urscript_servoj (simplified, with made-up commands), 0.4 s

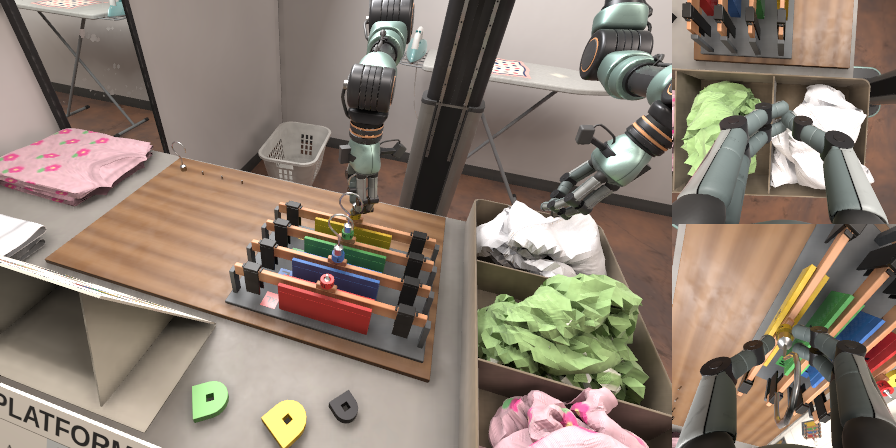R joints 36 -7 50 -6 -87 -30, 599 -167 965, 0 0 -100, 82 57 0, 19, tips 0 -19 145, 12 17 146, -12 17 146. L joints 32 5 68 30 -100 3, 587 181 1046, 1 -42 -91, -100 0 -1, 0, tips 0 6 144, 12 -3 146, -12 -3 146. Torso joints 937. Base. Camera 1177 -66 1397, -74 -18 -64, -29 95 6
right: servoj([0.6349, -0.1294, 0.8766, -0.1025, -1.5104, -0.5226])
right: rq_move(218)
right: set_thumb([0.000, -0.019, 0.145])
right: set_index([0.012, 0.017, 0.146])
right: set_middle([-0.012, 0.017, 0.146])
left: servoj([0.5655, 0.0895, 1.1876, 0.5169, -1.7430, 0.0450])
left: rq_move(255)
left: set_thumb([0.000, 0.006, 0.144])
left: set_index([0.012, -0.003, 0.146])
left: set_middle([-0.012, -0.003, 0.146])
set_torso([0.937])
set_base([0.000, 0.000, 0.0000])

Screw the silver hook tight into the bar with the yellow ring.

right: servoj([0.6380, -0.1259, 0.8738, -0.0955, -1.5077, -1.4489])
left: set_thumb([0.000, 0.005, 0.144])
left: set_index([0.012, -0.002, 0.146])
left: set_middle([-0.012, -0.002, 0.146])
set_base([0.000, 0.000, 0.0001])
